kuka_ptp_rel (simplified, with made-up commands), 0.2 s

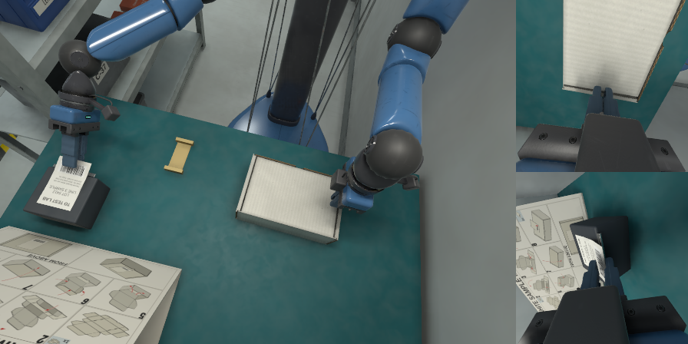R joints 39 13 71 43 -47 32, 594 -484 92, 80 0 -60, -60 0 -80, 13. L joints -11 19 85 -1 -103 -81, 547 126 127, 3 1 -100, -100 3 -3, 5. Torso joints 774. Base. Camera 765 -67 687, -39 0 -92, -22 97 10

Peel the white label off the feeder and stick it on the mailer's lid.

R: PTP_REL {A1 0.02, A2 0.09, A3 -0.05, A4 -0.15, A5 -0.15, A6 0.16}
R: GRIP(0.0)
L: PTP_REL {A1 -0.09, A2 0.00, A3 0.05, A4 -0.04, A5 -0.04, A6 0.08}
L: GRIP(7.7)
SET_base({forward -0.1, left 0.0, turn_left 0.06})
